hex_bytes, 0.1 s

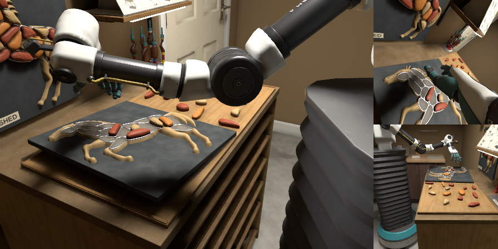R -225 322 706, 0 100 0, 0 0 100, 37, tips 73 79 91, 23 135 106, 4 128 121, -16 102 122, -33 72 105. Base. Camera 471, -1 47 88, 100 1 0

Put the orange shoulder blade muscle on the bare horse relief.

800800800800800800BBA8227F08058008008008008008008027E381B7F27F8805800800800
